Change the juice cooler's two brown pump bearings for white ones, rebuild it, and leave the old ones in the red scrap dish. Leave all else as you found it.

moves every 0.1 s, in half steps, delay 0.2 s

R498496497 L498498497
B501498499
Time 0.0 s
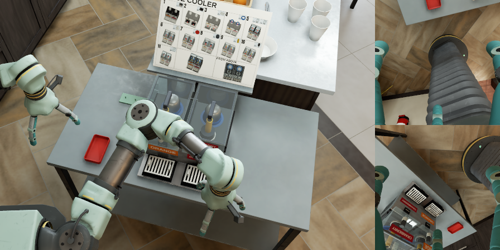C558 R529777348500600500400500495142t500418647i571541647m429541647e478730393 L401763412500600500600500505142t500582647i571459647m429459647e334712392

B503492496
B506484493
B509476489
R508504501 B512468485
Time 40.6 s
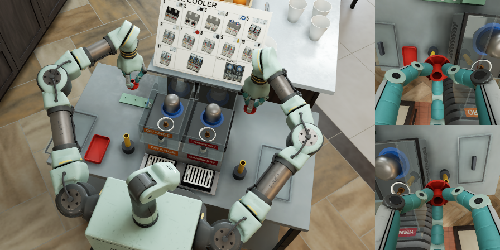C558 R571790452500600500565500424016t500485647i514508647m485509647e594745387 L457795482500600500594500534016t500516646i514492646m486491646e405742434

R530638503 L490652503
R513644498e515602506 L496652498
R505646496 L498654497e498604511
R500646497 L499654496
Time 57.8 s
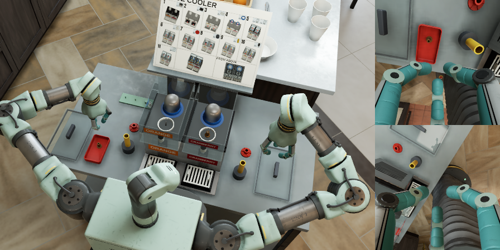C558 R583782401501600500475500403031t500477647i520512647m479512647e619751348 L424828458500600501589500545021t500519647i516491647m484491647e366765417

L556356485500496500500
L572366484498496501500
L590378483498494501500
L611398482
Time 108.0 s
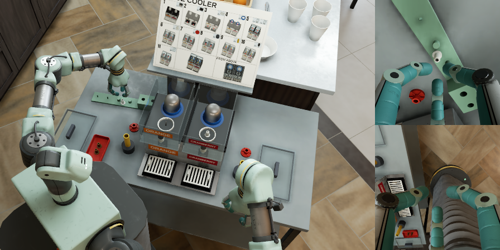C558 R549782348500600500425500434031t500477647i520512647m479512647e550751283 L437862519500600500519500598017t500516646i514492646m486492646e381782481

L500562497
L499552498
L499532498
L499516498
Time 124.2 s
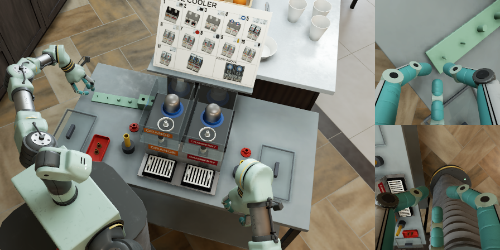C558 R549782348500600499425500434031t500477647i520512647m479512647e550751283 L398870529543590492589457484020t500518646i515491646m484491646e355786473

L530534490t500502501i502499501m498499501
L521532492
L511522494
L505512496
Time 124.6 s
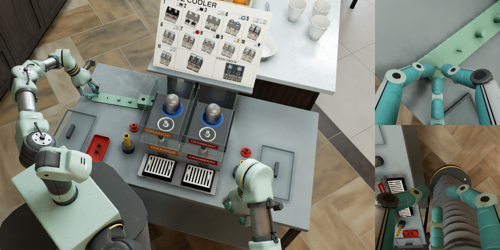C558 R549782348500600499425500434031t500477647i520512647m479512647e550751283 L404875528544590492588456483014t500515646i513493645m487492645e357788473

L503502498
hold
Li501499501
Lm499499501
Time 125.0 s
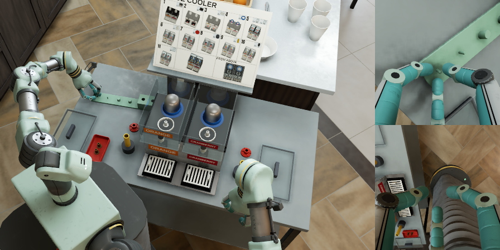C558 R549782348500600500425500434031t500477647i520512647m479512647e550751283 L405877528544590492588456484017t500517647i514492646m486492646e359790474

L500496497
L496482498
L493468498500498500500i502499502m499498502
L498472497i501499501m500499501
L504490495501498502500
L510512493i499501499m501501499
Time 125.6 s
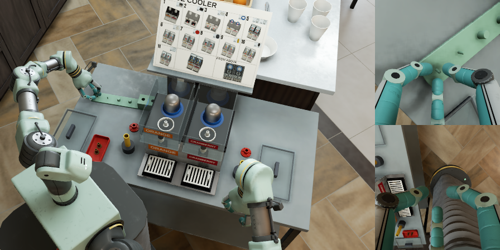C558 R549782348500600499425500434031t500477647i520512647m479512647e550751283 L405876528544590492588456484019t500517647i515491647m485491647e358789474

L512524493
L509522496
L505512496
hold
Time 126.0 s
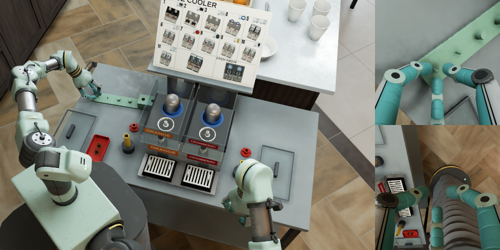C558 R549782348500600500425500434031t500477647i520512647m479512647e550751283 L405876527543590493589456484018t500517647i515492647m486491647e358789474

Li501498501m499498501
hold
hold
Lt500495500i497501501m503501501
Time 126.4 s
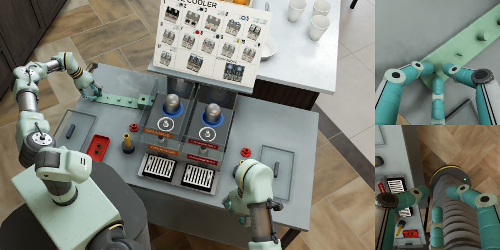C558 R549782348500600500425500434031t500477647i520512647m479512647e550751283 L406877527543590493589456484016t500517647i514493646m486493646e359790474

hold
Lt500494500i496501501m503501501
Lt500494500i496501501m504501501
Lt500495500i496501501m504501501
Lt500494499i495501500m504501500
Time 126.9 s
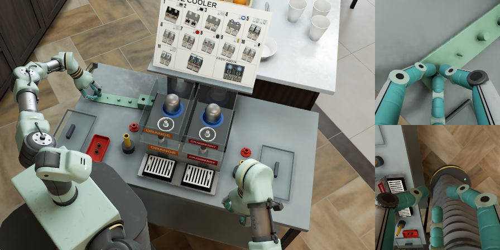C558 R549782348500600500425500434031t500477647i520512647m479512647e550751283 L406878527543590493589456484007t500511647i510495646m490495646e359790474

Lt500498499i499499500m501499500
Lt500495497i494502497m506502497
Lt500492495i490505494m510505494
Lt500489494i487506492m513507492
L506500495
L516498491500498500500
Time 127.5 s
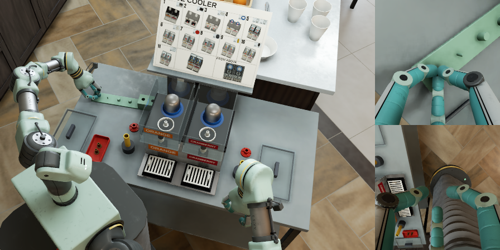C558 R549782348500600500425500434031t500477647i520512647m479512647e550751283 L406878527543590493589456484000t500508646i508497646m492497646e359790474

L532498486t500491495m512506493
L548498484
L560498488
L572498489500502500500e538502514
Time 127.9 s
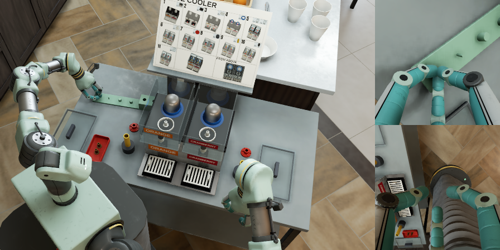C558 R549782348500600500425500434031t500477647i520512647m479512647e550751283 L408878527543590493589456485000t500507646i507497646m492497646e359790474

L577498493500504500500
L581498495
L582500499500506500500
L580498500500506500500
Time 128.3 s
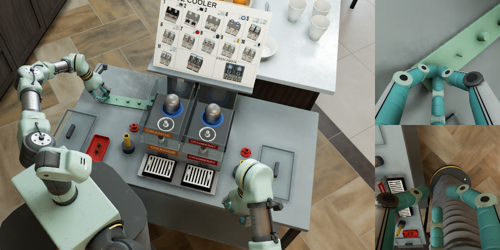C558 R549782348500600500425500434031t500477647i520512647m479512647e550751283 L419878525543590493589456484000t500507646i507497646m492497646e363790475

L577498500500508500500
L571498502500508500500
L562498504500508500500
L551498505
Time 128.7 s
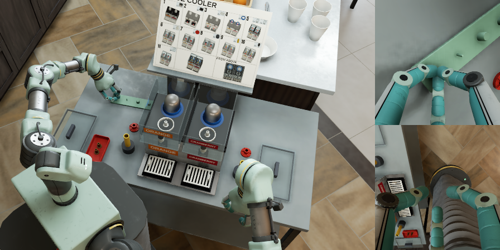C558 R549782348500600499425500434031t500477647i520512647m479512647e550751283 L431878526543590491588456482000t500507646i507497646m492497646e371791477

L537498503500506500500
L523498501
hold
hold
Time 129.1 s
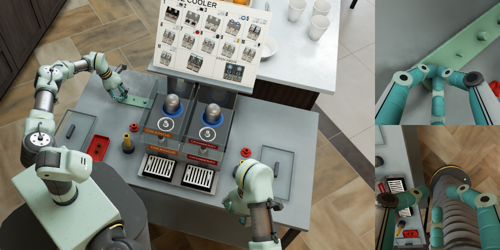C558 R549782348500600500425500434031t500477647i520512647m479512647e550751283 L438878526542590489587456479000t500507646i507497646m492497646e379793479

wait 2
Lt500496498i493503497m507503497
Lt500501500i499500500m501500500
Lt500501500i501499500m499499500
Lt500502500i502499500m498499500
Lt500503500i503498500m497498500
Lt500508500i507496500m493496500
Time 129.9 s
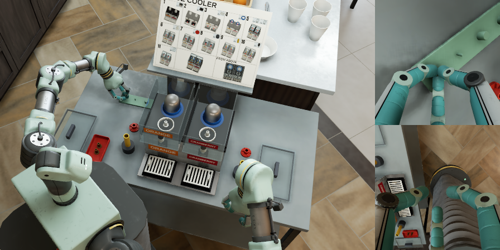C558 R549782348500600500425500434031t500477647i520512647m479512647e550751283 L439878526542590489587456478002t500509647i509497646m491496646e380793479

Li508494500m492494500
Li508494501m492494501
Li506494501m494494501
Li505495502m495495502
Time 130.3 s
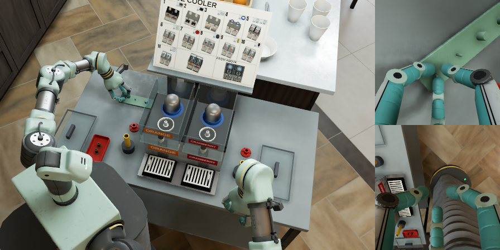C558 R549782348500600500425500434031t500477647i520512647m479512647e550751283 L440878526542590489587456478014t500516647i513494645m487494645e381793479

L496498498i504495502m496495502
L496496498
L494490499i503496503m497496503
L492480499
L489460498
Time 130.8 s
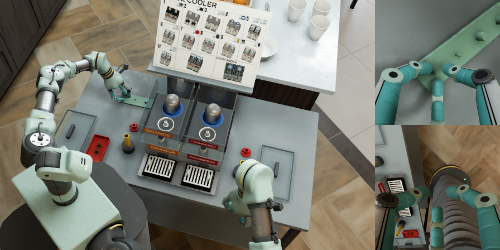C558 R549782348500600500425500434031t500477647i520512647m479512647e550751283 L440877526542590489587456478020t500517647i516491646m484491645e380793479

L487438500i500499501m500499501
L490410497i497502499m503503499
L493388490i497503499
L498372477500492503500i497503499m503503499
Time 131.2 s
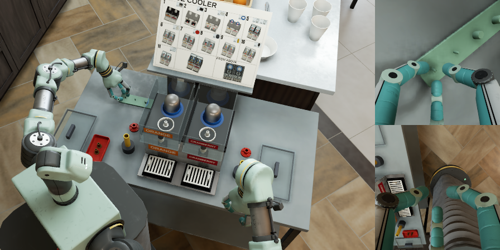C558 R549782348500600499425500434031t500477647i520512647m479512647e550751283 L439873526542590489587456478025t500517647i518488648m481488648e378790479

L500366460499480508500
L503370440496468515500
L504374425496462518500
L504378415494460519500
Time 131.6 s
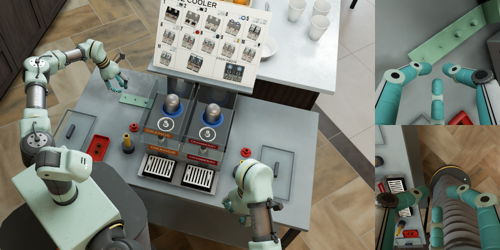C558 R549782348500600499425500434031t500477647i520512647m479512647e550751283 L438858525542590490588457479019t500517647i516491647m484491647e369781479

L505380409494458519500
L505382409494456519500e481454492
L506384408494456519500
L505384409494456522500
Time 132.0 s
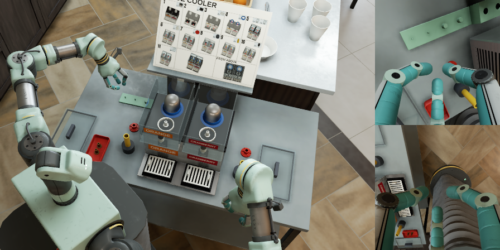C558 R549782348500600499425500434031t500477647i520512647m479512647e550751283 L438837513534594496594466500018t500517647i515491647m485491647e360772476

L506384408494456522500
L506384408494456522500
L506382408494456522500
L506382408494456522500
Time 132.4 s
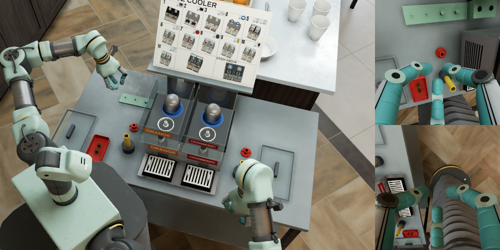C558 R549782348500600499425500434031t500477647i520512647m479512647e550751283 L439820499524597500594476523018t500517647i515491647m485491647e358766475

L506382408494456522500
L506386411493458520500
L506388414494458519500e556424501
L506400421496462518500
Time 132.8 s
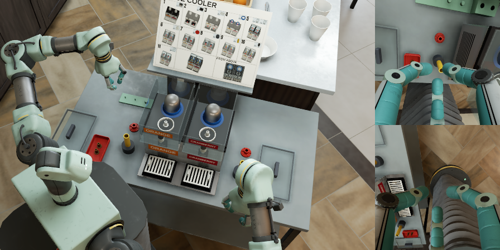C558 R549782348500600499425500434031t500477647i520512647m479512647e550751283 L440803486513599502589487545018t500517647i515491647m485491647e363758476

L504416435496470515500
L501440452497478512500
L500464473
hold
